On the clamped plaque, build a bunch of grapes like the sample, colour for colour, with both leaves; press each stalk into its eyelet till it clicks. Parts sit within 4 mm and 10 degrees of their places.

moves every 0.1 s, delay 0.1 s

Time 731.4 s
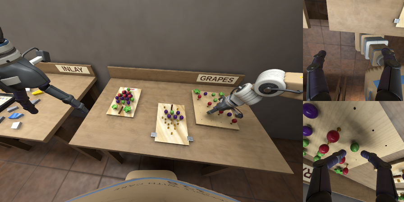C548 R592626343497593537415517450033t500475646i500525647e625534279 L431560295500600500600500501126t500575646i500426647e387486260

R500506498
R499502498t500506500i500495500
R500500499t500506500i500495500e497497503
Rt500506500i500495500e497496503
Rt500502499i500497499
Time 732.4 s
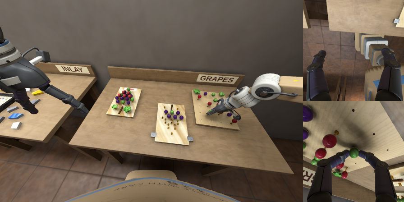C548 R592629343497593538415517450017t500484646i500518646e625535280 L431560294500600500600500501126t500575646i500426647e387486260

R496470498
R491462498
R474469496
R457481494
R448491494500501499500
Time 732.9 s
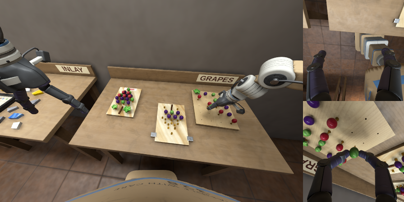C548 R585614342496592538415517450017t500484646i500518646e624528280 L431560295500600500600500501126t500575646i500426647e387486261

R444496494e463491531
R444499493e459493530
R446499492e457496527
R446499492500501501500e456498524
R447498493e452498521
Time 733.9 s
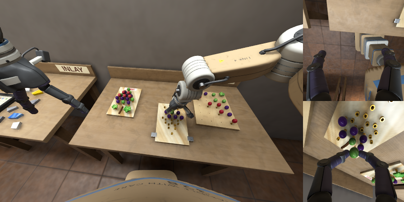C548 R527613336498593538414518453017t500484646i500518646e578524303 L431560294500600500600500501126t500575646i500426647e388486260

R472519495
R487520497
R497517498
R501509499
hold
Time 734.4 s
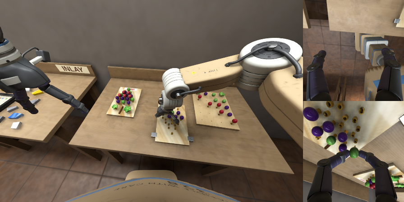C548 R516622334498593538413518453017t500484646i500518646e564531305 L432560294500600500600500501126t500575646i500426647e388486260

hold
hold
hold
hold
R503499499
hold
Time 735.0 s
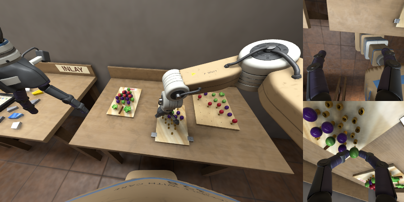C548 R516622334498593538414517453017t500484646i500518646e564532305 L431560294500600500600500501126t500575646i500426647e388486260

R502499499
hold
hold
R502502500499500503500t500515494i500476490
R503506500497500505500t500521490i500468483e513504501
R503508500t500522489i500466482e507506501
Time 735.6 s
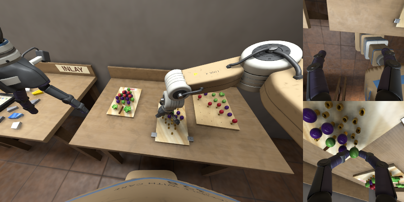C548 R517623335496593537413515453017t500484646i500518646e566532305 L432560294500600500600500501126t500575646i500426647e388486260

R502509499t500523489e502507500
R500510498e499508500
R501509498e498507501
R502508498
R502509498
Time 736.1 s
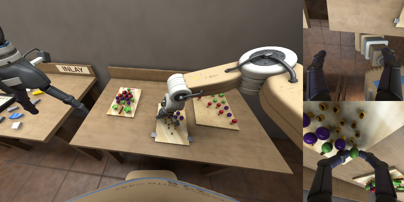C548 R517628335494593536413513453016t500485646i500517646e568535306 L431560295500600500600500501126t500575646i500426647e388486261

hold
hold
R501501499
R501495499
R501495499
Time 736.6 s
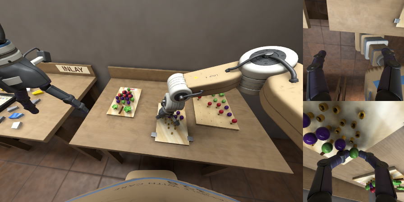C548 R517627335494593535413512452016t500485646i500517646e568535306 L432560295500600500600500501126t500575646i500426647e388486261

hold
hold
Rt500512495i500482493
Rt500500499i500499500
Rt500498500i500502500
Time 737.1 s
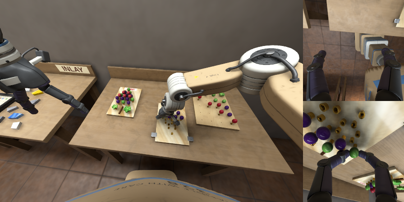C548 R517627335494593535413512452017t500484646i500518646e568535305 L431560294500600500600500501126t500575646i500426647e388486260

Rt500496500i500503500
Rt500496500i500504499
hold
Rt500497500i500501500
Rt500496500
hold
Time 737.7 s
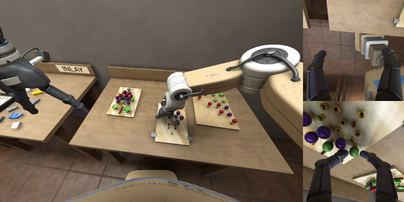C548 R517627335494593535413512452027t500479645i500522646e568535305 L431560294500600500600500501126t500575646i500426647e388486260

R501499498t500496501
Rt500496501
R501497499t500496501
R501492499
R502484500
R511479503
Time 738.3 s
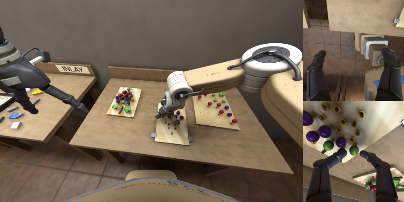C548 R517625335494593535413513452030t500476646i500522646e568534305 L432560294500600500600500501126t500575646i500426647e388486260

R525479507t500501500
R538484512
R546491515i500501500e541492494
R550497516501499499500e541496492
R549499516e537500491
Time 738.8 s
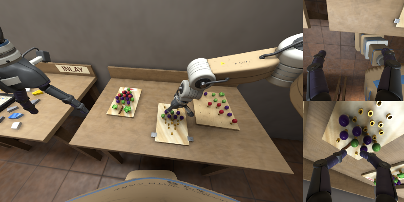C548 R534617341494593536413513452030t500476646i500523646e582528303 L432560294500600500600500501126t500575646i500426647e388486260

R549499516t500499500i500501500e536500489
R549499516
R549499516501500499500i500501500
R549499516501499499500
R549498516i500501500
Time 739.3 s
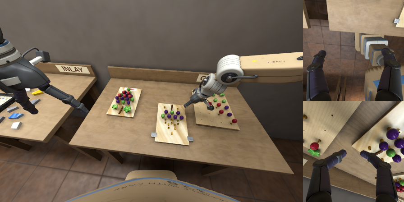C548 R560617350495593537414514451032t500475646i500524646e602528297 L431560294500600500600500501126t500575646i500426647e388486260

R549498516501500499500
R549499516501500498500t500499500
R548499516e511500492
R548499516
R548498517501499499500
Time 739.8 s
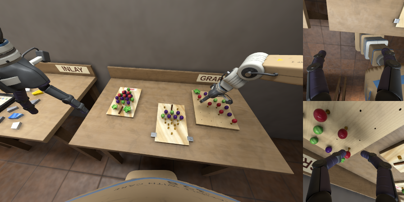C548 R587617360496593537414516451033t500475646i500525647e613529290 L431560294500600500600500501126t500575646i500426647e387486260

R547499515
R542498514
R535500511
R525504508
R513504504
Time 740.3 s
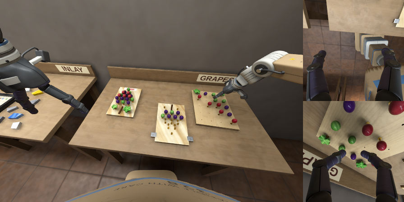C548 R609618368496593537415516450034t500474646i500525647e615532289 L431560294500600500600500501126t500575646i500426647e387486260

R505501501
R500499499
hold
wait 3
R498498498
R497498498
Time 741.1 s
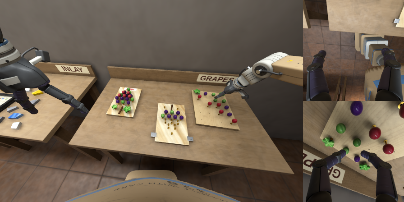C548 R611619369496593538415517450034t500474646i500525647e614533290 L431560294500600500600500501126t500575646i500426647e387486260

hold
hold
R499499499
R499500499
R500511498
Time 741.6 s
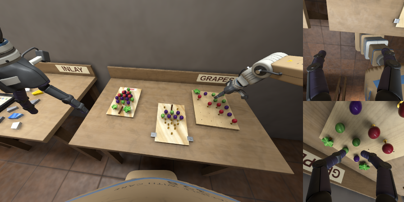C548 R611619369496593538415517450034t500474646i500525646e614533290 L431560294500600500600500501126t500575646i500426647e387486260

R500522498
R500521498
R499514499t500505500i500495500
R499507499
R499502498t500505500i500495500
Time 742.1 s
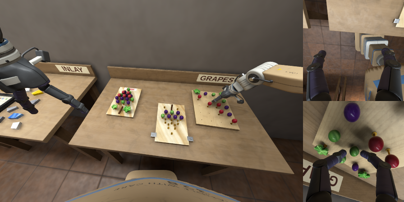C548 R611628369496593537415517450031t500476646i500524647e613539291 L431560294500600500600500501126t500575646i500426647e387486260

R499499498t500505500i500495500
Rt500505500i500495500
Rt500502500i500498500
Rt500504498i500493497
R500497499t500509496i500486494
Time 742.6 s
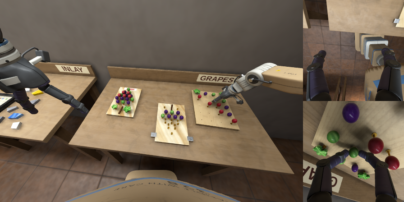C548 R611629369496593538415517450020t500482646i500519647e613539291 L431560294500600500600500501126t500575646i500426647e387486260

R500495499t500513495i500481492
R499489498
R499482498i500481492
R497470497
R494463495
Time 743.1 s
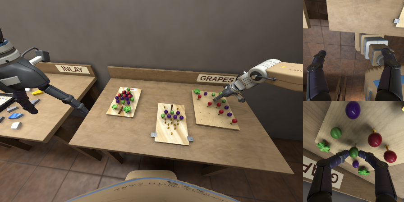C548 R611624368496593538415517450017t500483646i500517646e614537290 L431560294500600500600500501126t500575646i500426647e387486260

R481467487
R466479478
R458490473500501500500
R455496472
R454498472
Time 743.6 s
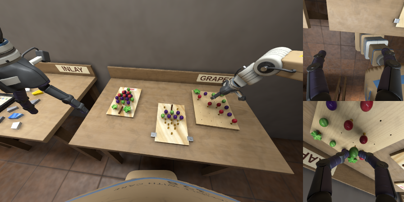C548 R596613359497592538415518451017t500483646i500517646e619528286 L431560294500600500600500501126t500575646i500426647e387486260

R454499472499500500500
R455499472
R454499471499501500500
R454499472
R454499472e475493517
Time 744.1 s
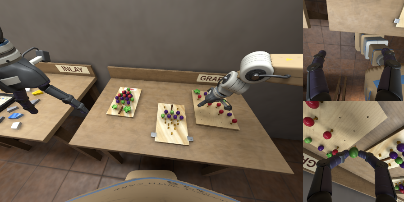C548 R571612344498592538414518452017t500483646i500517646e615527289 L431560294500600500600500501126t500575646i500426647e388486260

R455499472
R456499472500501500500
R455500471
R456501472
R464509477
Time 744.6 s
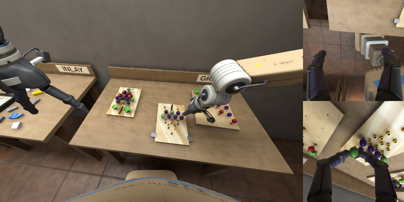C548 R547613330498592538414518453017t500483646i500517646e598525298 L431560294500600500600500501126t500575646i500426647e388486260

R476519484
R488522491e482515507
R497518496e494512503
R500510498
hold
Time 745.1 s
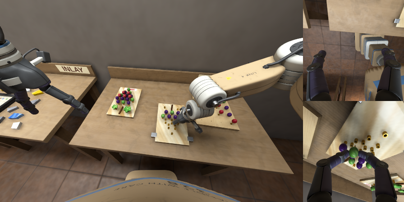C548 R538622324499593538414518453017t500483646i500517646e584530303 L431560294500600500600500501126t500575646i500426647e388486260

R501498499
hold
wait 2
R501499499
R502499499
hold
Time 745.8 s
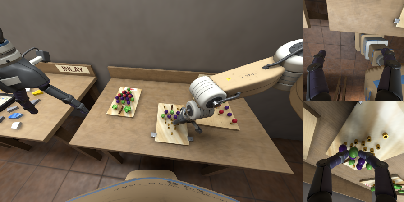C548 R538622324498593538414518453017t500483646i500517646e584530303 L431560294500600500600500501126t500575646i500426647e388486260

hold
hold
R501502499500500501500t500515494i500478491
R501506499499500501500t500521490i500469484
R501508498499500501500t500522489i500468483
R500509498i500467483
